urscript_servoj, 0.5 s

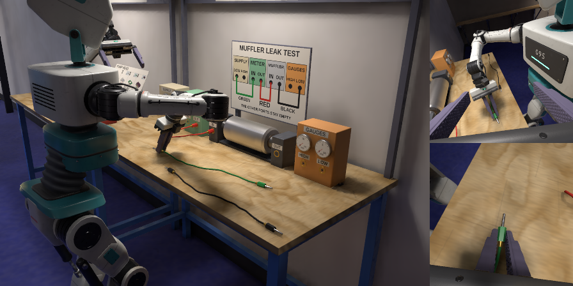R joints 87 45 -97 120 -86 58 -25, 362 -47 23, -5 46 -89, 99 12 0, 16. L joints 71 56 -32 107 -38 89 -41, 332 128 352, -24 -86 -45, -96 28 -3, 128. Torso joints 332. Base. Camera -543 -1283 585, 66 67 -33, 71 -70 0
servoj([1.5143, 0.7935, -1.6912, 2.1015, -1.4932, 1.0113, -0.4364]) # right
rq_move(224) # right
servoj([1.2436, 0.9803, -0.5591, 1.8644, -0.6658, 1.5525, -0.7107]) # left
rq_move(0) # left
set_torso([0.332])
set_base([0.000, 0.000, 0.0000])

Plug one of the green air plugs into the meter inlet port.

servoj([1.6148, 0.7554, -1.6472, 2.1041, -1.4840, 1.0012, -0.0875]) # right
rq_move(254) # right
servoj([1.2393, 0.9822, -0.5588, 1.8670, -0.6664, 1.5509, -0.7139]) # left
set_torso([0.333])
set_base([0.000, 0.000, -0.0001])
